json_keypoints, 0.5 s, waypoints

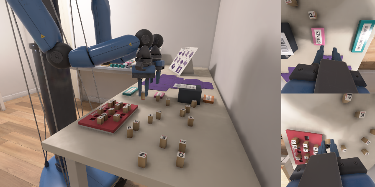R 427 89 83, 1 1 -100, 85 53 1, 17. L 364 318 81, 0 0 -100, -100 -3 0, 30. Base. Camera 743 -431 289, -51 80 -32, 84 54 2
{"right": {"points": [425.9, 88.2, 202.8, 410.9, 79.2, 82.7, 442.3, 98.7, 83.0]}, "left": {"points": [363.4, 318.6, 201.3, 338.6, 317.4, 81.3, 388.6, 319.0, 81.3]}, "base": [0.0, 0.0, 0.000]}

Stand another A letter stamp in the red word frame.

{"right": {"points": [358.7, -58.8, 201.6, 349.4, -62.2, 81.6, 368.4, -56.0, 81.6]}, "left": {"points": [404.1, 267.9, 194.9, 379.8, 262.7, 74.8, 428.8, 272.4, 74.9]}, "base": [0.0, 0.1, 0.000]}
